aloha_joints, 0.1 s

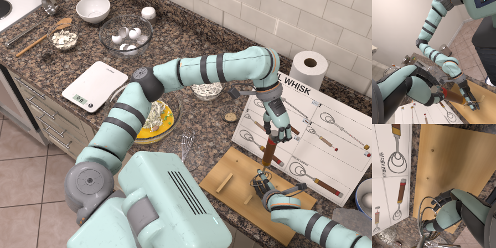R joints 67 45 -91 111 38 -38 -116, 452 6 83, 56 82 -12, -7 -10 -99, 41, tips 15 14 105, 19 72 106, 4 64 107. L joints 88 38 -55 81 144 -96 -13, 448 -5 332, 0 0 -100, 28 96 0, 18, tips 14 -23 104, 18 -53 105, 3 -55 105. Torso joints 369. Base. Camera -136 -192 1197, 45 37 -81, 61 -79 -2
[1.539, 0.656, -0.965, 1.421, 2.522, -1.678, -0.235, 0.22, 0.014, -0.023, 0.104, 0.018, -0.053, 0.105, 0.003, -0.055, 0.105, 1.163, 0.790, -1.581, 1.933, 0.667, -0.663, -2.029, 0.51, 0.015, 0.014, 0.105, 0.019, 0.072, 0.106, 0.004, 0.064, 0.107, 0.369, 0.000, 0.000, 0.000]

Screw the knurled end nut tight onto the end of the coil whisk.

[1.593, 0.518, -0.971, 1.166, 2.827, -2.061, -0.511, 0.04, 0.014, -0.035, 0.101, 0.017, -0.045, 0.103, 0.003, -0.051, 0.104, 1.159, 0.792, -1.579, 1.936, 0.660, -0.664, -2.028, 0.33, 0.015, 0.031, 0.103, 0.018, 0.061, 0.106, 0.004, 0.055, 0.105, 0.369, 0.000, 0.000, 0.000]
